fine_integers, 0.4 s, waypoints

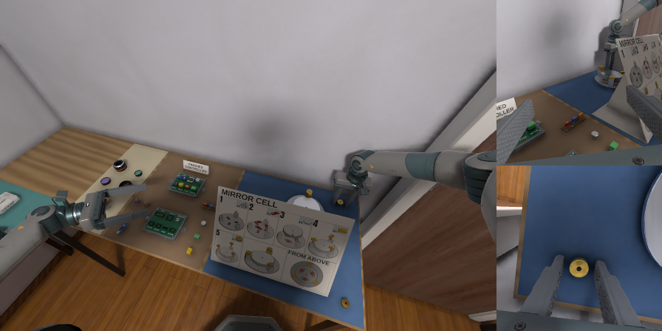R 653 -381 778, 0 0 -100, 20 98 0, 42. L 503 378 971, 43 -89 -16, -86 -46 22, 128. Base. Camera 134 5 1569, 67 3 -74, 5 -100 0
65323,-38140,77807,-3194,-31235,20,4243,50280,37816,97126,17358,-8308,12787,12800,0,0,0

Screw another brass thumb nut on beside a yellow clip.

65329,-38148,78615,-3195,-31236,29,0,50300,37816,97111,17367,-8310,12780,12800,2,1,3
